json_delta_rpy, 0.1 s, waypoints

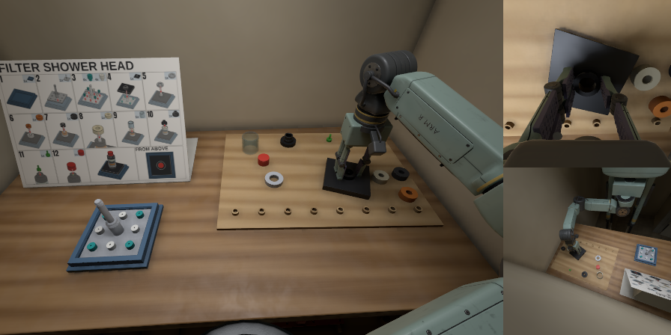R 663 -271 44, 0 0 -100, -8 -100 0, 36. Base. Head -3 43. Camera 238 -4 465, 72 -4 -69, -5 -100 0

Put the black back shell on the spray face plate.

{"arm": {"position": {"x": 0.0, "y": 0.0, "z": 3.5}, "grip": 0.25}, "base": {"forward": -0.7, "left": 0.1, "turn_left": 0.0}, "head": {"pan": 0.7, "tilt": -0.6}}
